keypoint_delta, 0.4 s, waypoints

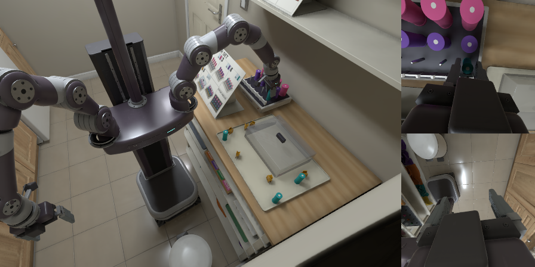R -480 697 160, 0 100 0, -86 0 -51, 94. L 391 739 872, 28 96 10, 33 0 -94, 35. Base. Camera 840, 0 79 62, 100 0 0

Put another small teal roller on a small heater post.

R500500500 L501458469500500492503500502 B500500500
